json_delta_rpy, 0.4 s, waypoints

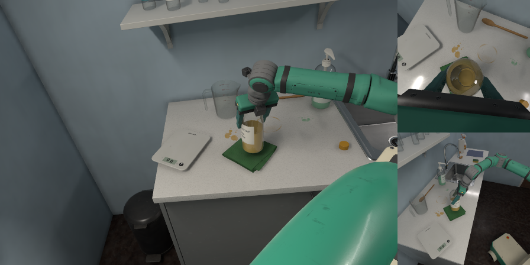R 425 595 152, 23 38 -90, 85 -52 0, 80. Camera -248 38 825, 48 62 -62, 71 -69 -14

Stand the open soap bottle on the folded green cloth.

{"arm": {"position": {"x": -5.6, "y": 1.9, "z": -8.9}, "rotation": {"roll": -0.1, "pitch": 0.0, "yaw": 0.1}, "grip": 0.55}}
